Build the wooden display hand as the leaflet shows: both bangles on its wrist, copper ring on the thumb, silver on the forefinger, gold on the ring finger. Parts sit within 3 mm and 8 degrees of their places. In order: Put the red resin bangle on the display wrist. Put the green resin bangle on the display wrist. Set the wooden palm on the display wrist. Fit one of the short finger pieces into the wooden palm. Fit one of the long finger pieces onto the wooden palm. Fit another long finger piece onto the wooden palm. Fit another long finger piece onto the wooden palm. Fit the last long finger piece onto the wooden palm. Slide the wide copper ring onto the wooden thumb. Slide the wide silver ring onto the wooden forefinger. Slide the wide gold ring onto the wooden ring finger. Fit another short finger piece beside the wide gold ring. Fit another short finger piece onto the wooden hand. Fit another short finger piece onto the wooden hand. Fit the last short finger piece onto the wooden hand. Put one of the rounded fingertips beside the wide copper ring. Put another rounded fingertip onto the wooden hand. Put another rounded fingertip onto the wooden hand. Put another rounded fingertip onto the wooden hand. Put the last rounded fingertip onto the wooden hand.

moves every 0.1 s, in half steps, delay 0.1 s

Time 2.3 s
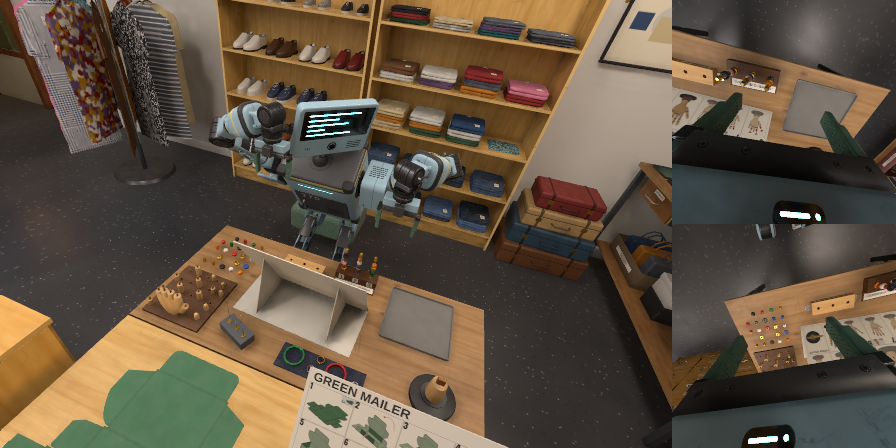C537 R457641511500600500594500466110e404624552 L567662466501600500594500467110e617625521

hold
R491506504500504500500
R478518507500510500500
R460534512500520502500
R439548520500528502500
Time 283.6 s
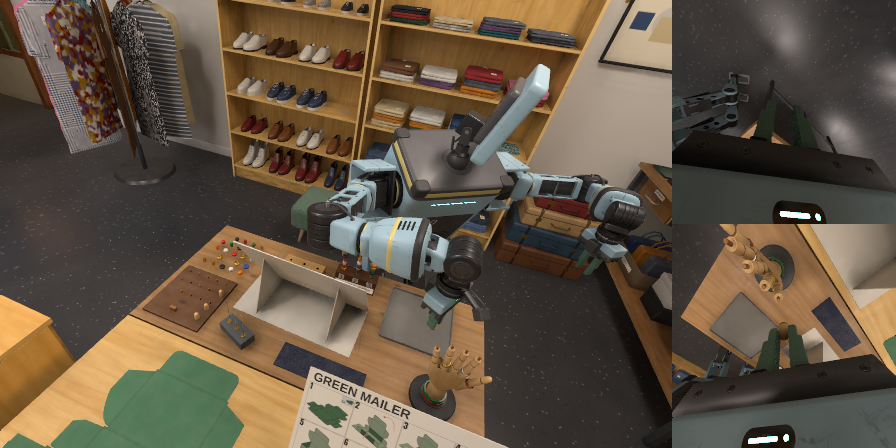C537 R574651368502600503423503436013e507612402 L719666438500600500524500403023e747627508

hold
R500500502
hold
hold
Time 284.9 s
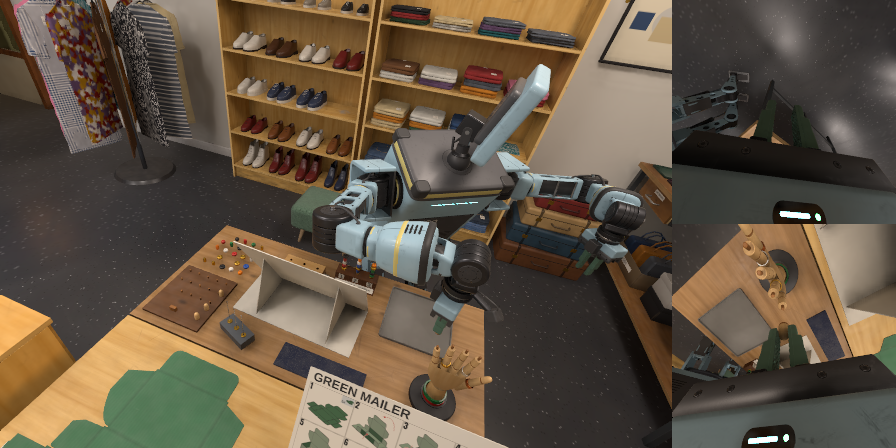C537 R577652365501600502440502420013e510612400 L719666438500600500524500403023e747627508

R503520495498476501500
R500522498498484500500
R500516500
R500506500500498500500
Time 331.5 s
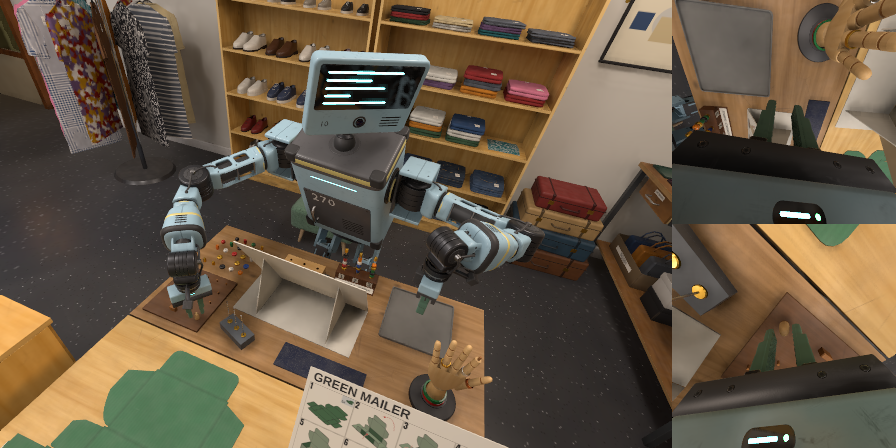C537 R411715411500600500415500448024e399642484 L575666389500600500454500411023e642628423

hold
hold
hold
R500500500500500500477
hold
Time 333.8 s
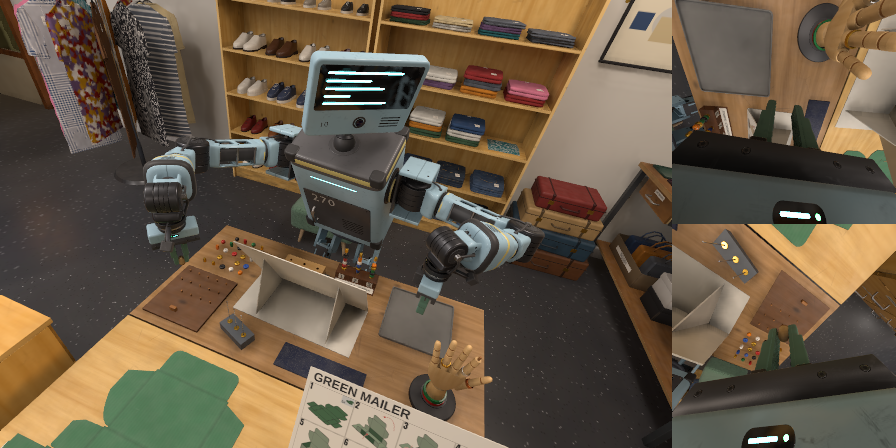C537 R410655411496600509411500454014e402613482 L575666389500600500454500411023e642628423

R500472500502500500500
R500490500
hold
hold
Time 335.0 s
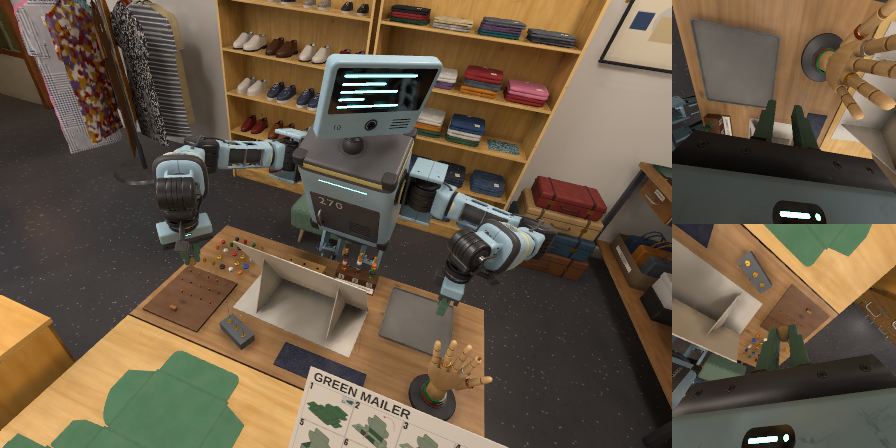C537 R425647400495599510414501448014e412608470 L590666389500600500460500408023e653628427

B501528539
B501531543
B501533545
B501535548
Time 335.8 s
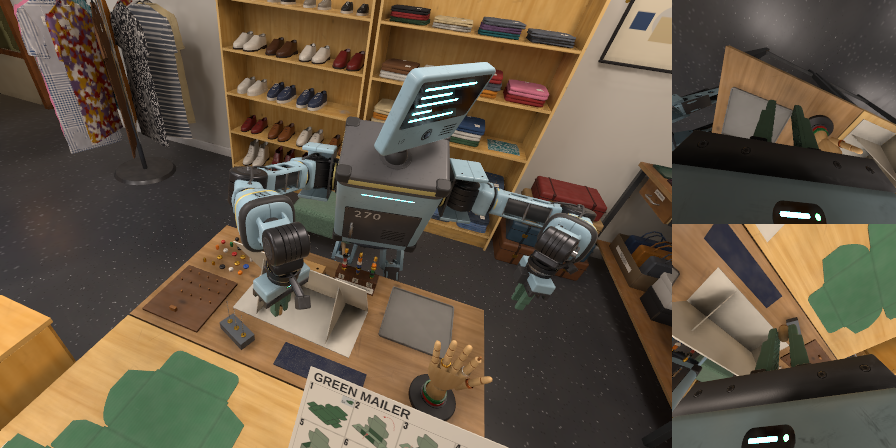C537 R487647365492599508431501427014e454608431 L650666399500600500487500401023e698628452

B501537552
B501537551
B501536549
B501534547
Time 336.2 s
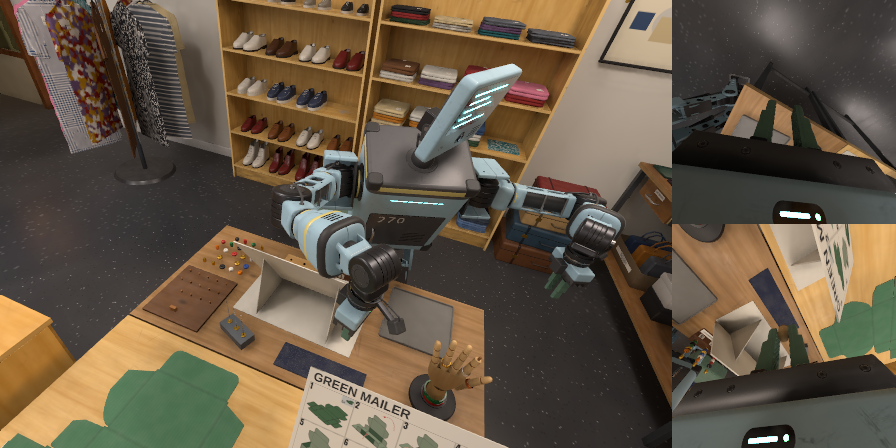C537 R526647353491599507444501417014e484608413 L681666413500600500502500400023e721628473

B501532544
B501529540
B501526536
B501523531
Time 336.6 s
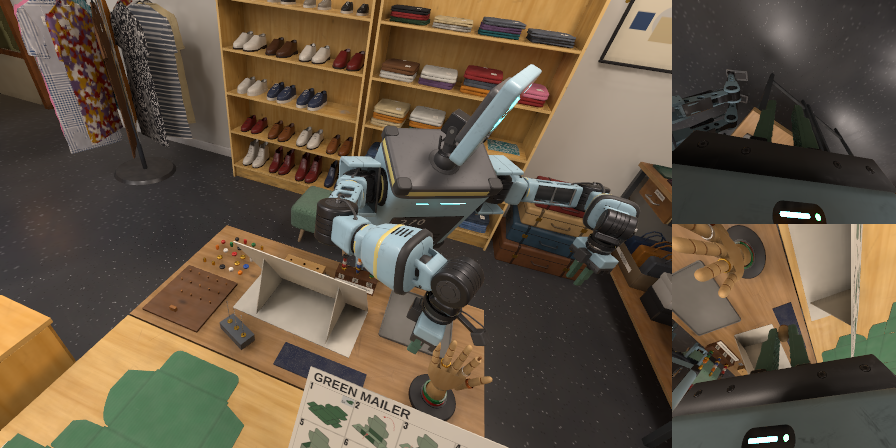C537 R560647349490599505455500411014e511608402 L706666427499600500515500401023e738628493

B501519526
B501515521
B501512517
B501508511
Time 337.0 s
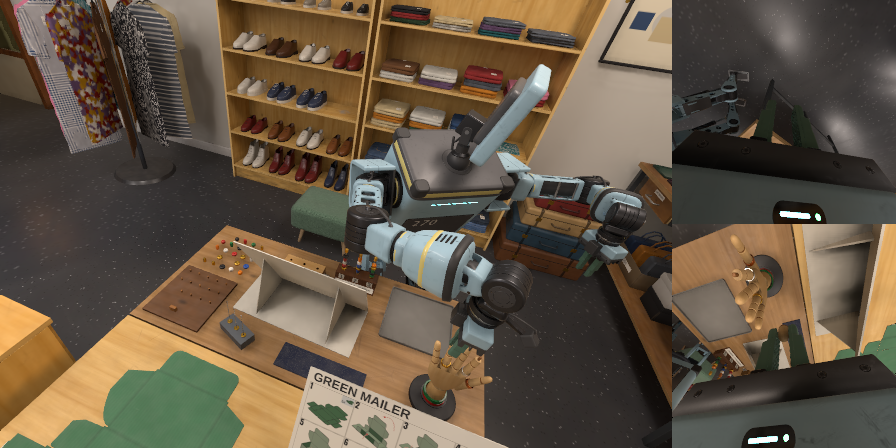C537 R580647348490599505462500408014e528608397 L719666437500600500523500403023e747628506

hold
hold
hold
hold
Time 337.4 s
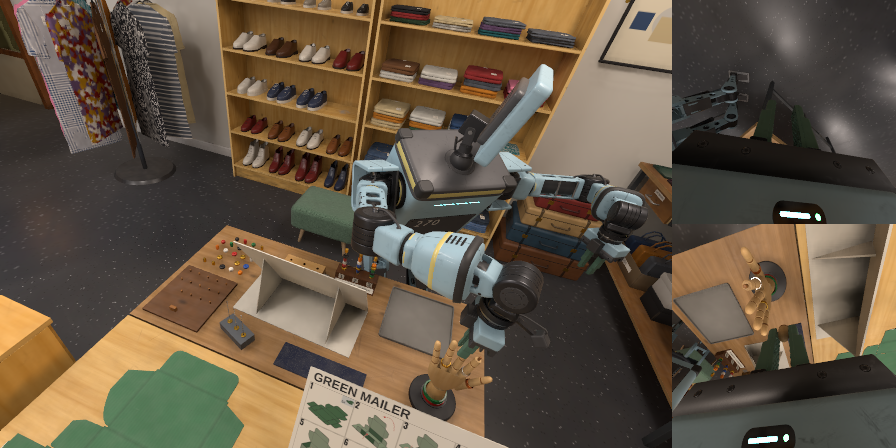C537 R583647348490599504463500407014e533608396 L721666439500600500524500403023e749628509

hold
R521500505500502502500e516492500
R545500510501502502500e541480500
R572504516501504504500
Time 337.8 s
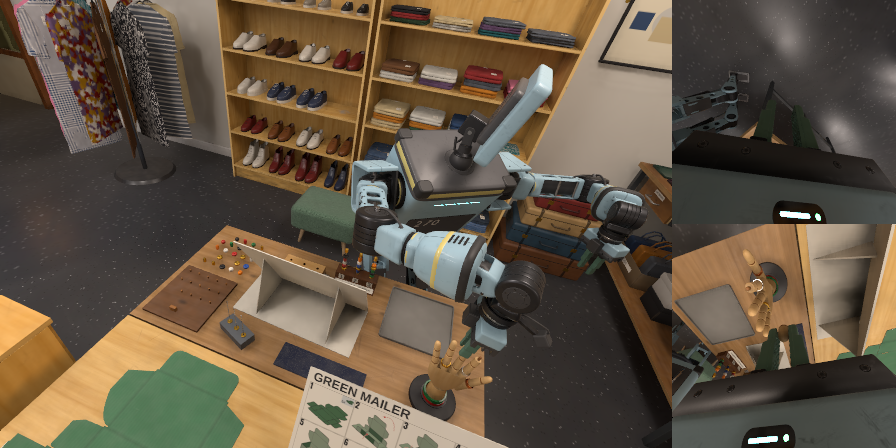C537 R586647348489599505462500408014e534607396 L721666439500600500524500403023e749628509

R588510520500504506500
R568526517500504506500
R534532511
R509522504
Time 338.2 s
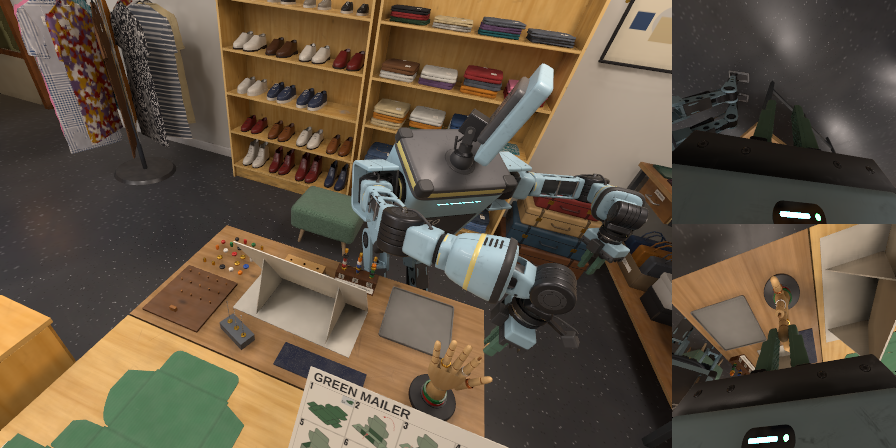C537 R601650352485599506459499409014e548606395 L722666439500600500524500403023e749627509

hold
R500500500
hold
hold
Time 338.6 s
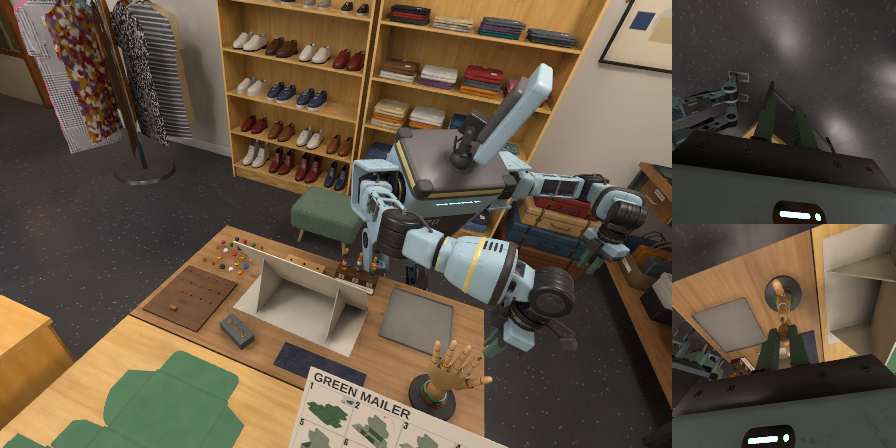C537 R601652352486599506459499409014e548608395 L721666439500600500524500403023e749627509

hold
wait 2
R501510502502500500500
R501522502
R500526502
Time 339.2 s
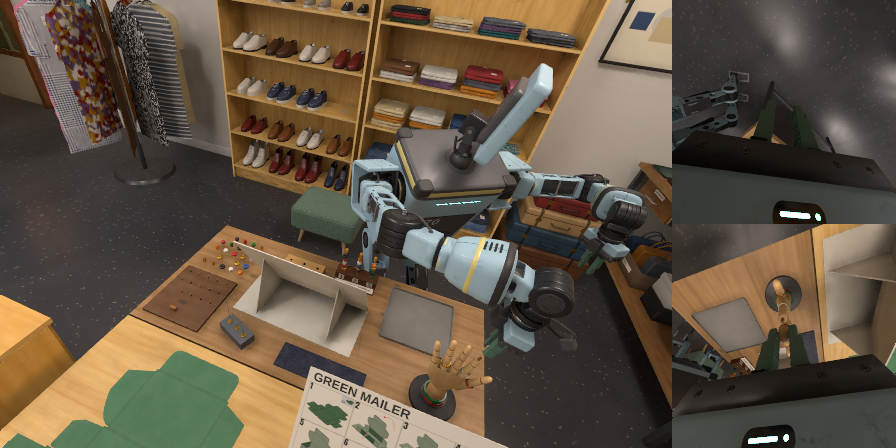C537 R601653352486599506459500409014e548608395 L722666439500600500524500403023e749627509

R498524501
R498520501
R498516501
R493512504499500496500
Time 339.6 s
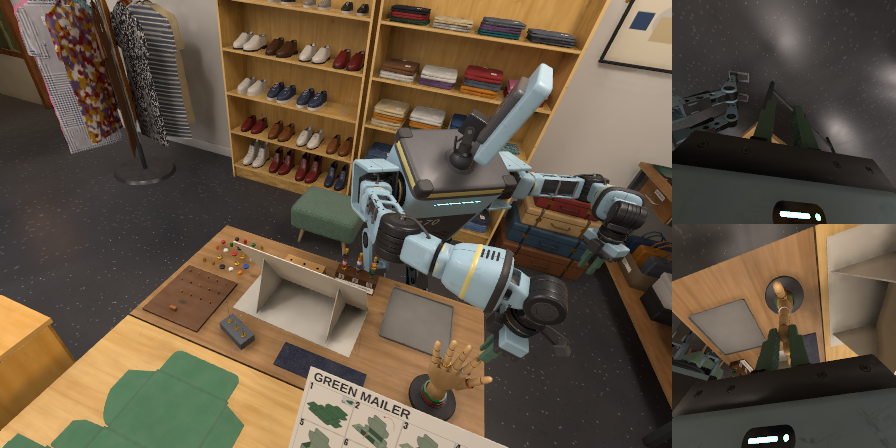C537 R601658353486599506459500409014e547610394 L721666439500600500524500403023e749627509

R488508505498500491500
R489502503
R498502501
R506504500501500502500
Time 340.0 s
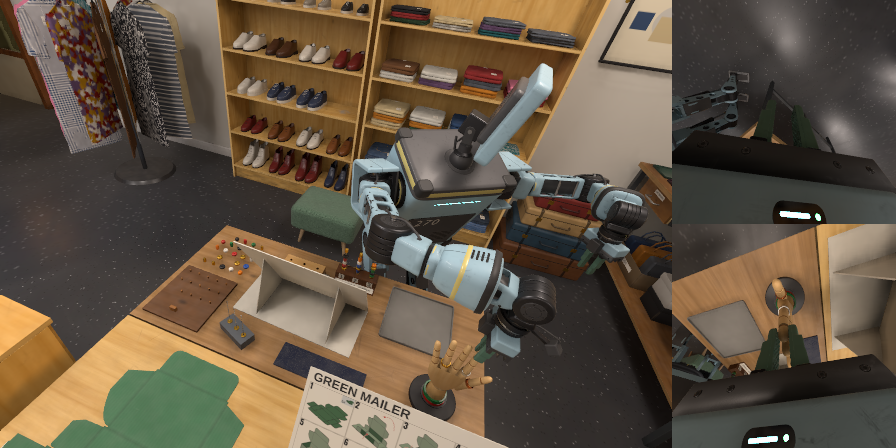C537 R599660354489599505459501409014e542611394 L721666439500600500524500403023e749627509

R509504498501500504500
R505506497501500504500
R500508498501500504500
hold
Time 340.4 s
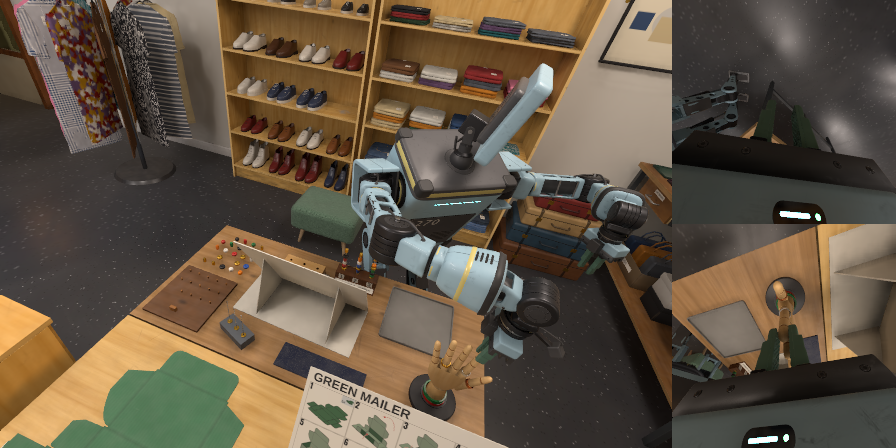C537 R600661353487599506459500409014e545612394 L722666439500600500524500403023e749627509

R500504500
hold
hold
R500500500
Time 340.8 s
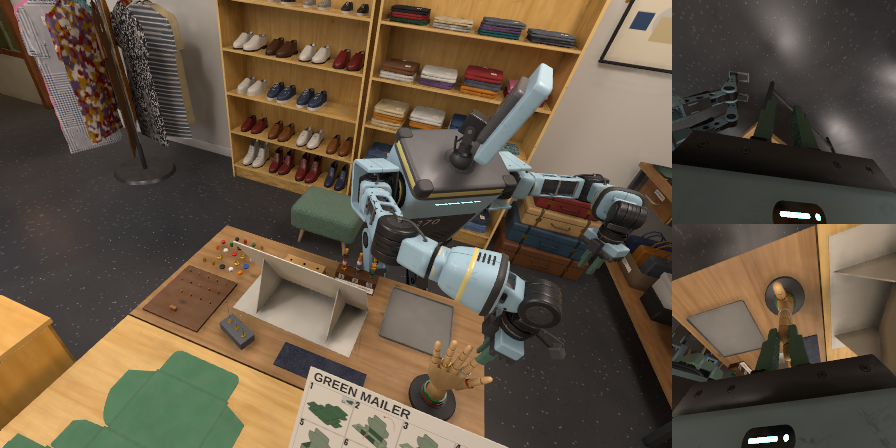C537 R601661353486599506459500409014e546612394 L721666439500600500524500403023e749627509

hold
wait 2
R500500500500500500510
R500500500500500500509
hold
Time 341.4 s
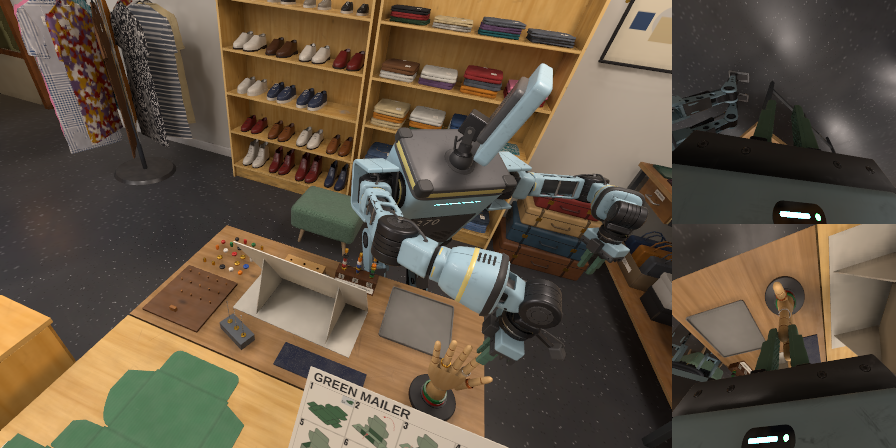C537 R601661353486599506459500409016e546612394 L721666439500600500524500403023e749627509

hold
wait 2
R500484498
R500466500
R498446514497500495500
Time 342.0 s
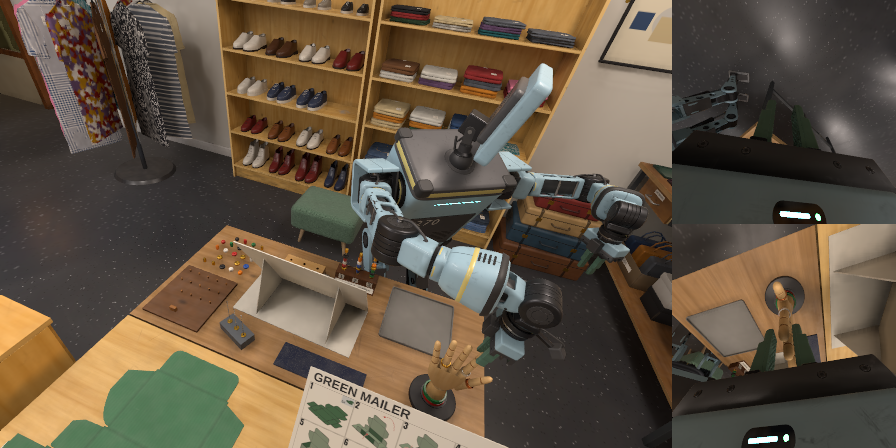C537 R601660353486599507459500409023e546611394 L721666439500600500524500403023e749627509

R493436529496500493500
R485428544496500491500
R480430555497500489500
R478432560495500488500
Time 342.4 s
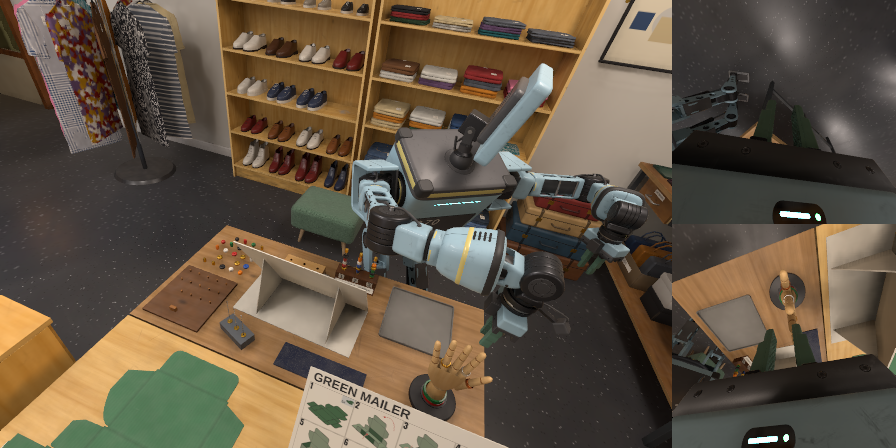C537 R599647359491599504459500409023e539605396 L722666439500600500524500403023e749627509

R479438559497500489500
R482452545498500491500
R488470530500500494500
R494486515
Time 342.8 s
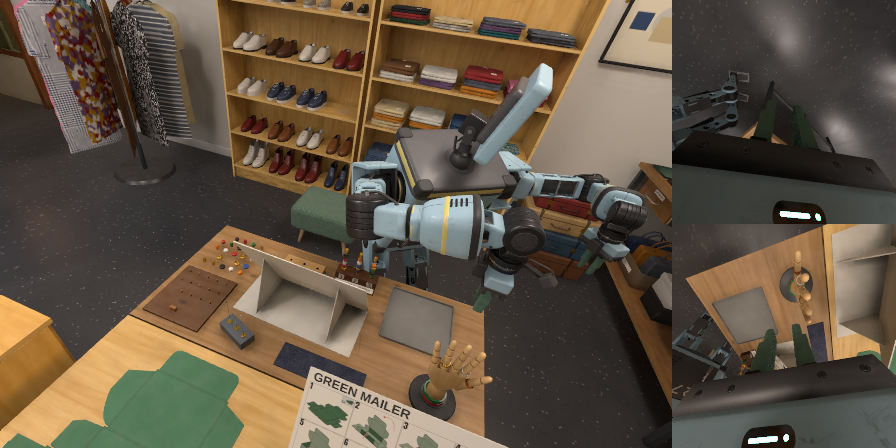C537 R595633370499600500459500409023e527600399 L721666439500600500524500403023e749627509

hold
hold
hold
hold
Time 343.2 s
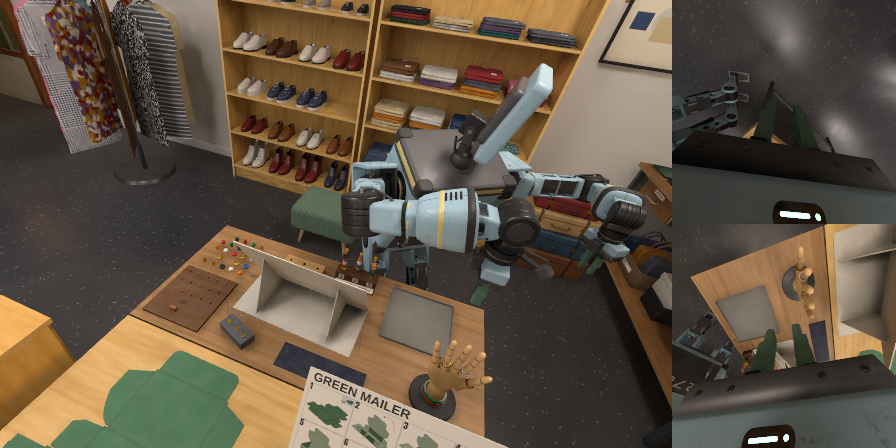C537 R594632372500600500459500409023e526599400 L722666439500600500524500403023e749627509

hold
hold
hold
hold
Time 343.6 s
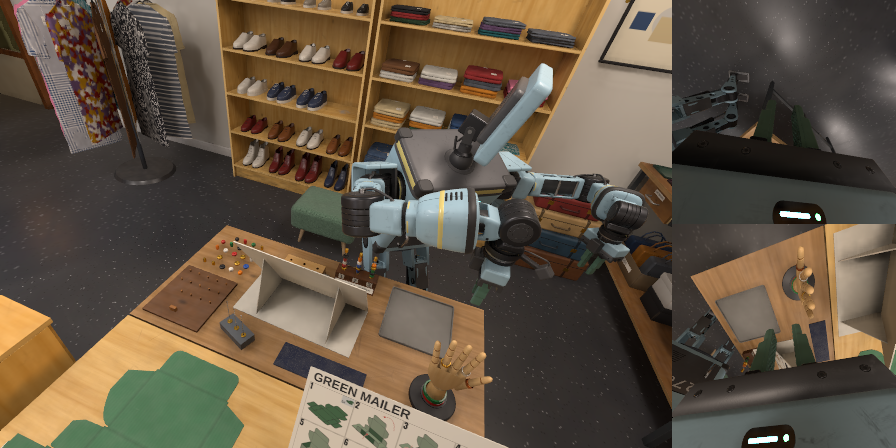C537 R594632372500600500459500409023e526599400 L722666439500600500524500403023e749627509

hold
hold
hold
hold
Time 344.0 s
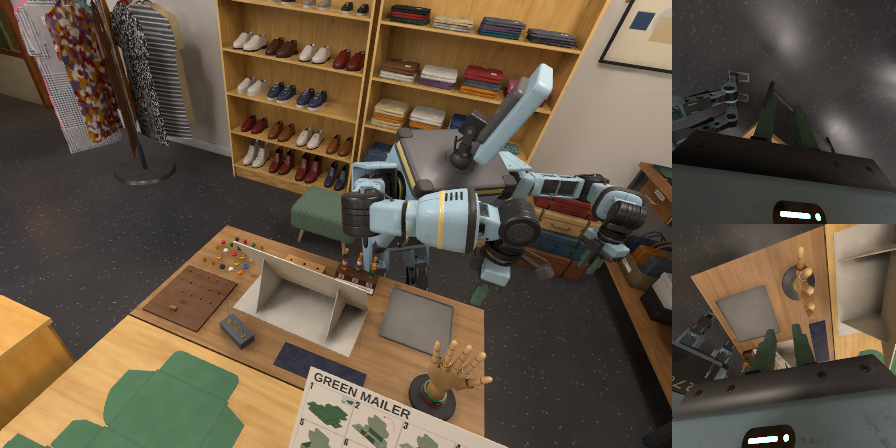C537 R594632372500600500459500409023e526599400 L722666439500600500524500403023e749627509

done
